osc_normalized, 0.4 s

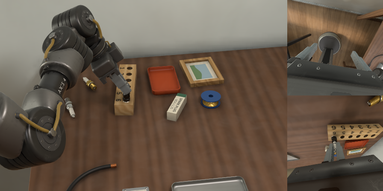R 494 -627 72, 9 -49 -87, 98 17 0, 10. L 384 -40 295, 0 0 -100, 0 -100 0, 110. Camera -471 -640 725, 82 -3 -58, -5 -100 -2

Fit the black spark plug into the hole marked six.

[0.000, 0.000, 0.000, 0.000, 0.000, 0.000, 0.39, 0.000, 0.000, 0.000, 0.000, 0.000, 0.000, -1.00]
